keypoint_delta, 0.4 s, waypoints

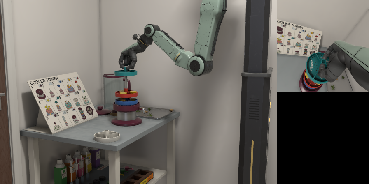R -72 249 2127, -22 96 -15, -64 -3 76, 8, tips 22 36 129, 24 73 130, 8 53 76, -14 51 67. Camera 548, 0 17 98, 100 1 0

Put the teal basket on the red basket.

R499530500497500506507500494t501505498i501495498m500500500r500499501
